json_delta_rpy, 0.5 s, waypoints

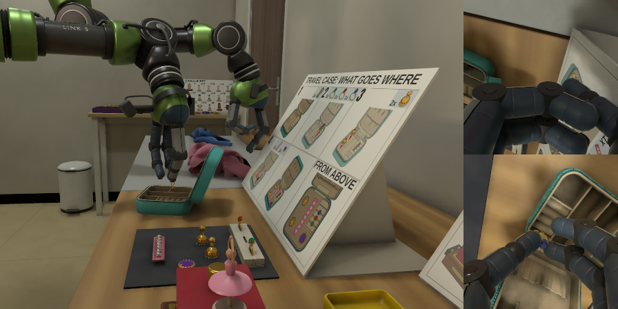R 483 -16 881, 0 -1 -100, -61 79 0, 5, tips 0 -8 146, 12 17 147, -12 9 146. L 598 164 907, -17 -24 -96, 93 28 -23, 0, tips 0 28 145, 12 22 98, -12 22 97. Base. Camera 633 -631 1040, -6 98 -20, 100 7 3

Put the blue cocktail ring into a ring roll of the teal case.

{"right": {"position": {"x": 0.2, "y": 4.4, "z": -8.2}, "rotation": {"roll": 0.4, "pitch": 0.2, "yaw": -0.3}, "grip": 0.00, "thumb": {"thumb_x": 0.0, "thumb_y": 5.5, "thumb_z": -2.1}, "index": {"index_x": 0.0, "index_y": -0.3, "index_z": -0.1}, "middle": {"middle_x": 0.0, "middle_y": -6.4, "middle_z": -2.4}}, "left": {"position": {"x": -0.1, "y": -0.4, "z": 0.0}, "thumb": {"thumb_x": 0.0, "thumb_y": -0.9, "thumb_z": 0.4}, "index": {"index_x": 0.0, "index_y": -0.1, "index_z": 0.4}, "middle": {"middle_x": 0.0, "middle_y": 0.0, "middle_z": 0.8}}, "base": {"forward": 0.1, "left": 0.1, "turn_left": 0.0}}
